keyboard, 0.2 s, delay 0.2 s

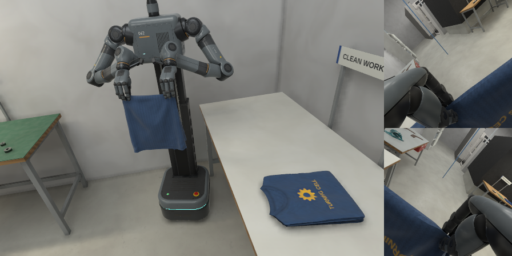R -365 414 1061, 0 99 -11, -10 -10 -99, 3, tips 16 34 124, 24 53 126, 6 53 125, -13 48 121. L -164 415 1039, -1 99 -11, 10 11 99, 5, tips 17 -32 124, 24 -53 126, 6 -54 125, -13 -49 122. Base. Camera 1655, -5 51 86, 99 11 0

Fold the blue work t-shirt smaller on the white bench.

R> x3 L> x5 B 44 0 0.0
